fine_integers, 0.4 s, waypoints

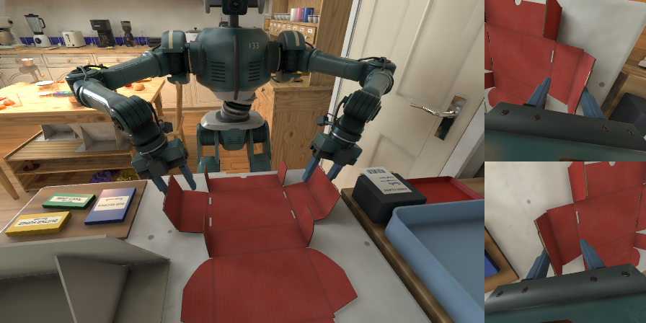R 523 -182 80, 0 32 -95, -1 95 32, 56. L 520 177 78, -1 -31 -95, -1 95 -31, 55. Base. Camera 981 -83 448, -83 10 -54, 12 99 1
52320,-18156,7965,-85,30963,5089,5612,52027,17652,7817,197,-30868,4912,5515,0,0,0

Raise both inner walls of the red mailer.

52347,-13912,6177,-73,30745,6247,5534,52035,13293,6046,194,-30661,6074,5459,4,1,0
